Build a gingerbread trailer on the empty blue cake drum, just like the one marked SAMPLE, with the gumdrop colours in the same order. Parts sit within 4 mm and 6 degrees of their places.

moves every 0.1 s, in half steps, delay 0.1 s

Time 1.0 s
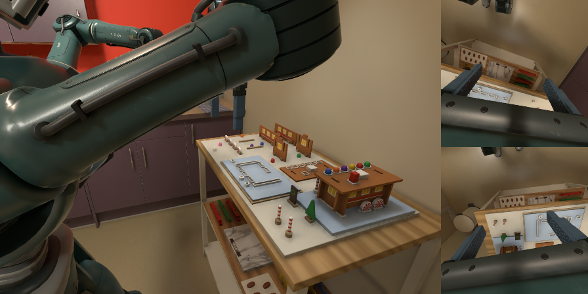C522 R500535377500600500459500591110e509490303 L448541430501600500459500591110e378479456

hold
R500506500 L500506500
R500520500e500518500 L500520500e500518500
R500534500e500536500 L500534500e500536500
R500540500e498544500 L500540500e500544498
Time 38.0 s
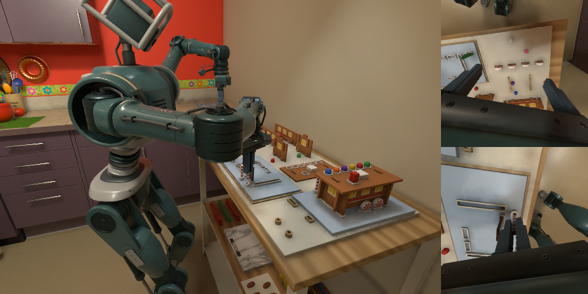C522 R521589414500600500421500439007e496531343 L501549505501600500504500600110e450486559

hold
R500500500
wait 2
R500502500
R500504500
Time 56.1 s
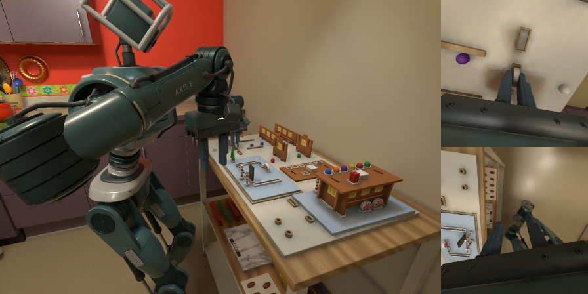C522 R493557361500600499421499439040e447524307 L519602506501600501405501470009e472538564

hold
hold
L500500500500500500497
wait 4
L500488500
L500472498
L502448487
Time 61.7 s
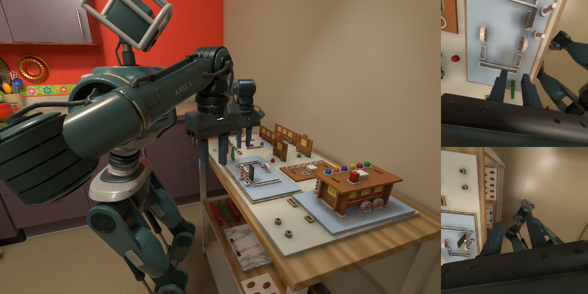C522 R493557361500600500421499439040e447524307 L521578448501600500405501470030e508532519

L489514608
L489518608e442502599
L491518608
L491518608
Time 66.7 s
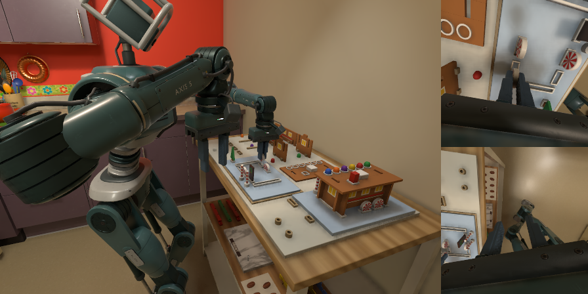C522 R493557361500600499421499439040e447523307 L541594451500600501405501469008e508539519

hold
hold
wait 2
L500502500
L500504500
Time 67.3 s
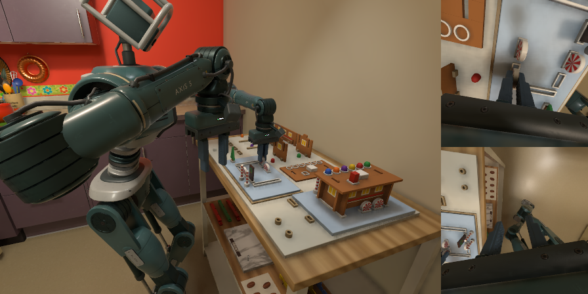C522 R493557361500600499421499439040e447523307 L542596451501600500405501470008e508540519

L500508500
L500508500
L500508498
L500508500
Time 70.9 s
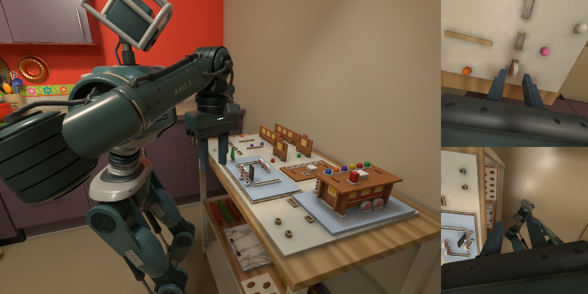C522 R493557361500600500421499439040e447523307 L510592533501600500405501470030e447531573

hold
hold
hold
L500516500
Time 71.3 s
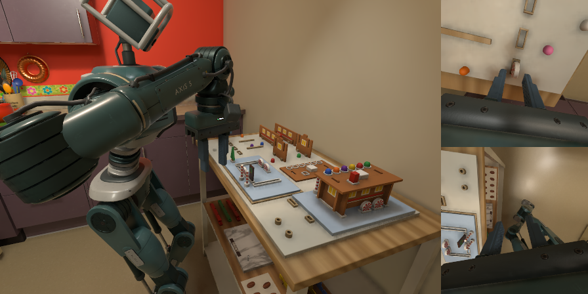C522 R493557361500600499421499439040e447523307 L510595533501600500405501470030e446531573

L500532500
L500540500
L502534500500500500477
L500522498
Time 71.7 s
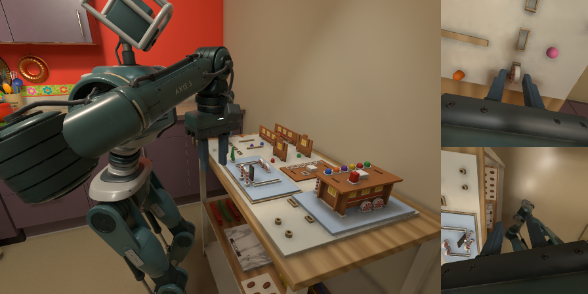C522 R493557361500600499421499439040e447523307 L510601533501600500405501470030e447531573

L500510500
hold
hold
hold
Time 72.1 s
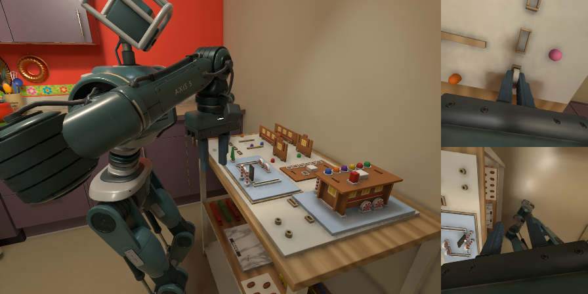C522 R493557361500600499421499439040e447523307 L510603533501600500405501470008e448532573

hold
L500500500500500500497
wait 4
L500488500
L499476494
L503464473
L506460448
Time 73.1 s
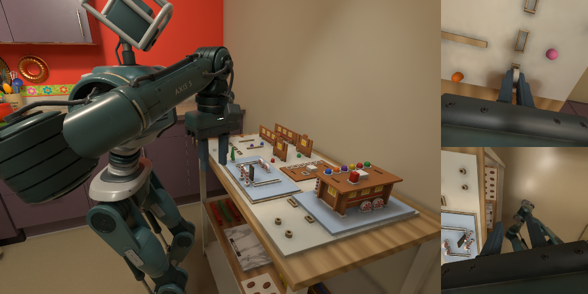C522 R493557361500600499421499439040e447523307 L509600532501600500405501470008e447532573

L509462423
L508466409e568506482
L509468402e578502474
L509470402e583500467
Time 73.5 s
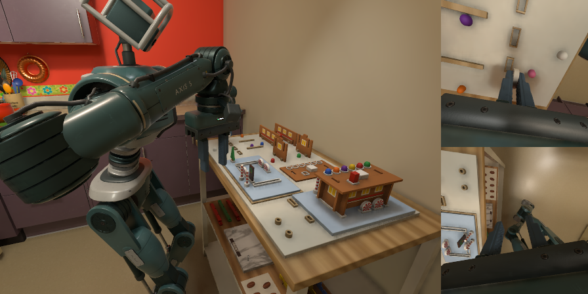C522 R493557361500600499421499439040e447523307 L511592516501600500405501470008e457533570

L509474400
L511474400
L511474400
L511474400
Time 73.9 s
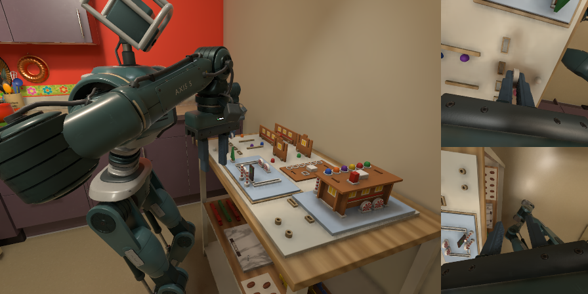C522 R493557361500600499421499439040e447523307 L514586495501600500405501470008e475533562

L511472400
L509472400
L509472400
L511476400
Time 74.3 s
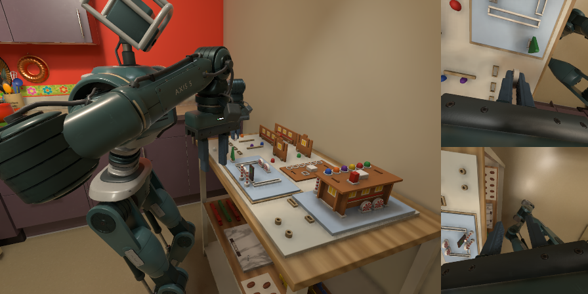C522 R493557361500600499421499439040e447523307 L516580474501600500405501470008e493533547

L511486400e555488409
L509500402e547490409
L507528413
L506554429
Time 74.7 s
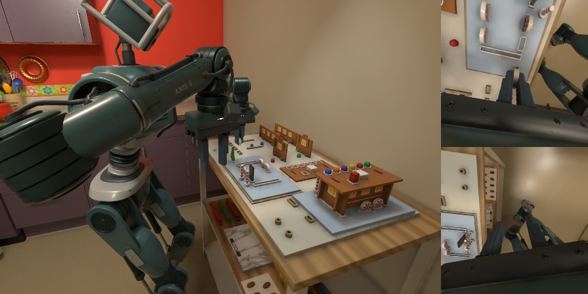C522 R493557361500600499421499439040e447523307 L518579453501600501405501470008e505531529

L505572454
L503578475
L502562491
L500540498
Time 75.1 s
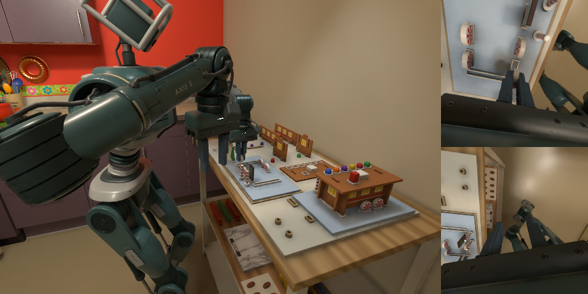C522 R493557361500600499421499439040e447524307 L519593444501600501405501470008e508538518

L500518500
L500506502
hold
hold
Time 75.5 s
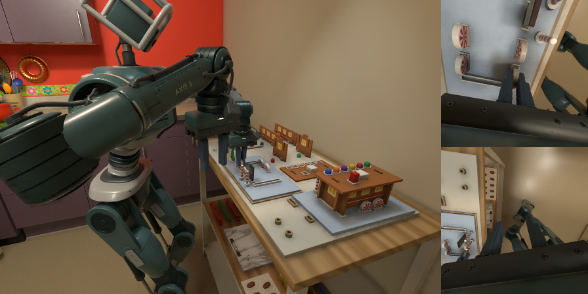C522 R493557361500600499421499439040e447524307 L519597444501600500405501470008e508540518

hold
L500502500
L500504502
L500508502
L500508500
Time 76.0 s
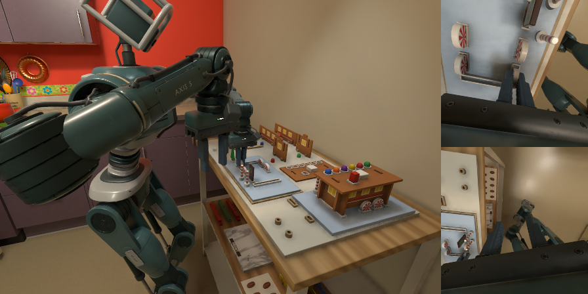C522 R493557361500600499421499439040e447524307 L519597444501600500405501470008e508541518

L500508500
L500508500
L500510500
L500508500
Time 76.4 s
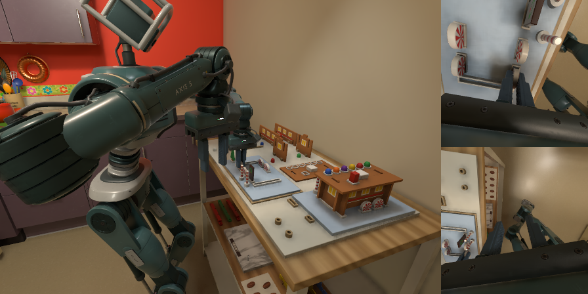C522 R493557361500600499421499439040e447524307 L519599444501600500405501470008e507542519

L500504500
hold
hold
L500500500500500500509
hold
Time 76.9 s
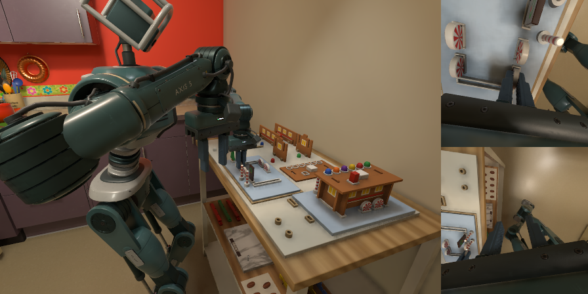C522 R493557361500600499421499439040e447524307 L519600444501600500405501470008e507542518

hold
hold
L500494500
L500484500
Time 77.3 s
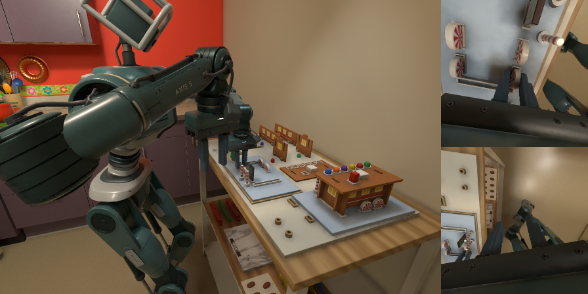C522 R493557361500600499421499439040e447524307 L519600444501600500405501470017e507542518

L500464500
L500442500
L502432512500498500500
L507436535500494500500
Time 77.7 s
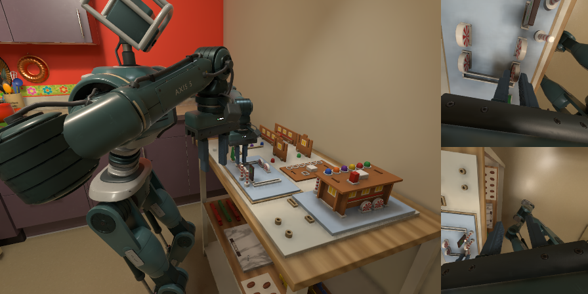C522 R493557361500600499421499439040e447524307 L519593444501600500405501470017e508539519

L512448561500492500511
L518458582500488500500
L518468592500488500500
L519474596500486500500
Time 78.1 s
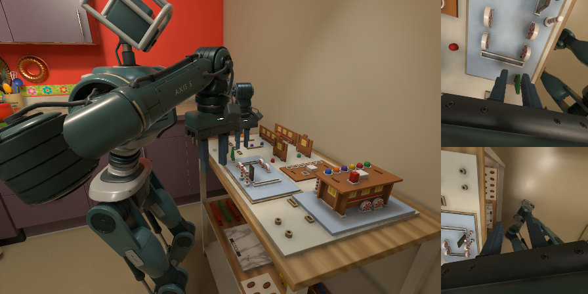C522 R493557361500600500421499439040e447524307 L521581456501600500407501464028e504533529

L519478598502486500500
L520478600502486500500
L520478600500486500500
L520478600500486502500
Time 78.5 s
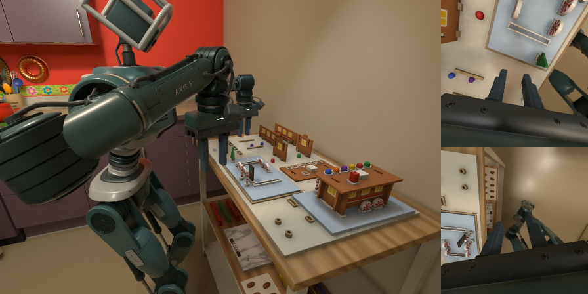C522 R493557361500600500421499439040e447524307 L525576476502600500411502455028e495531545

L521478598500486502500
L521478598500488500500
L519478598502488500500e449488541
L520478600502486500500e452486536
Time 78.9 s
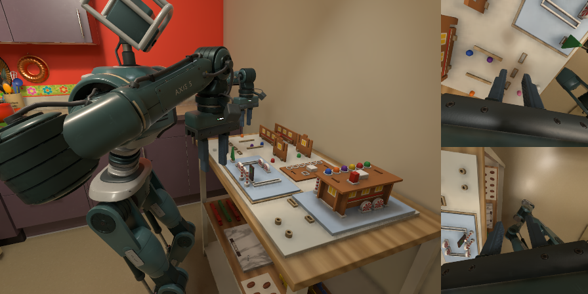C522 R493557361500600500421499439040e447524307 L529571497501600499415501447028e484530556

L519478598500486500500
L519480598500486500500
L519480594502486500500
L519480588502488500500
